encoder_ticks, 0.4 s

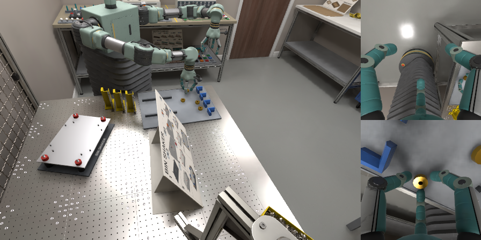R joints 86 -7 -100 65 -118 95 -9, 519 108 26, 0 0 -100, -61 -79 0, 38, tips 0 -27 147, 24 14 146, -24 13 147. L joints 89 63 -75 93 -138 131 -31, 488 425 178, 0 1 -100, 97 -23 0, 94, tips 0 55 146, 47 -27 147, -47 -27 147. Torso joints 320. Base. Camera 1067 -810 767, -39 61 -69, 81 58 6
3028,1973,909,2785,702,3128,1942,38,0,-27,147,24,14,146,-24,13,147,3058,2764,1200,3103,474,3542,1690,94,0,55,146,47,-27,147,-47,-27,147,320,0,0,2048

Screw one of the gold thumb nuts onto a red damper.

3026,1973,909,2786,700,3125,1944,20,0,-16,147,14,8,146,-14,8,147,3058,2764,1200,3103,474,3542,1691,93,0,55,146,48,-28,147,-47,-27,146,320,0,0,2048
